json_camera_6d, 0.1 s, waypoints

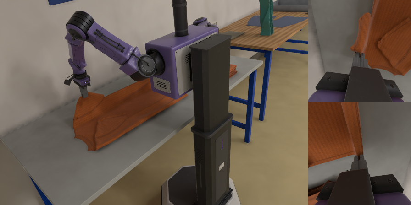R -9 -199 1665, -3 77 64, -69 -48 54, 5. L -395 -43 1362, 0 79 62, 70 44 -56, 4. Base. Camera 1557, -13 -86 -50
{"right": {"position": [-0.009, -0.199, 1.665], "rotation": [-0.722, 0.422, -0.548, -0.691, -0.478, 0.542], "gripper": 0.005}, "left": {"position": [-0.395, -0.043, 1.362], "rotation": [0.711, -0.431, 0.556, 0.704, 0.438, -0.559], "gripper": 0.004}, "base": [0.000, 0.000, 0.000]}

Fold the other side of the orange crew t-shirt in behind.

{"right": {"position": [0.001, -0.195, 1.654], "rotation": [-0.720, 0.428, -0.546, -0.692, -0.501, 0.520], "gripper": 0.007}, "left": {"position": [-0.376, -0.035, 1.342], "rotation": [0.710, -0.433, 0.555, 0.704, 0.450, -0.549], "gripper": 0.006}, "base": [0.000, 0.000, 0.000]}
